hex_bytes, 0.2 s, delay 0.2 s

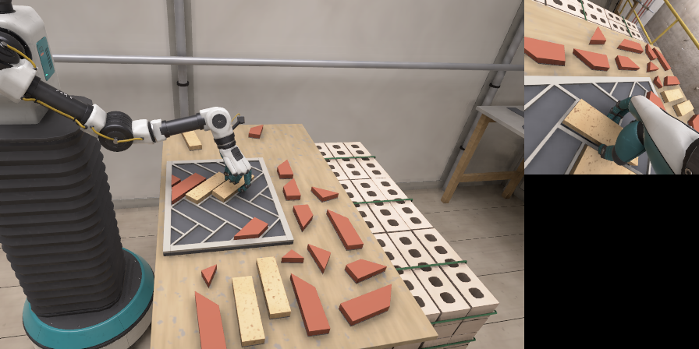R -35 676 926, -17 98 10, 81 20 -55, 46, tips 15 15 125, 23 76 126, 6 76 126, -10 42 56, -22 41 51. Base. Camera 1616, 5 57 82, 100 -8 0

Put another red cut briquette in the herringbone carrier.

8B17EF7667327FC7F638480079D8008008697FF80086A7FE8017F88287FC7E982A800800800
